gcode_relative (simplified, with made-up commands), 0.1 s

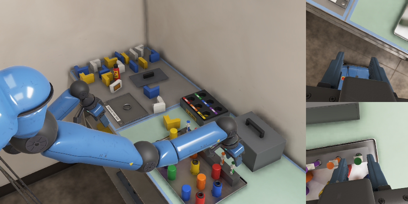R 708 -445 139, 32 -8 -94, -26 -97 0, 38. L 484 94 181, 34 0 -94, 0 -100 0, 50. Base. Camera -118 -799 1104, 57 54 -62, 68 -74 -3

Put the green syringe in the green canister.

T1 G91 G1 X0.3 Y-0.9 Z0.9 A-0.3 B-0.5 C-0.4 S38.4
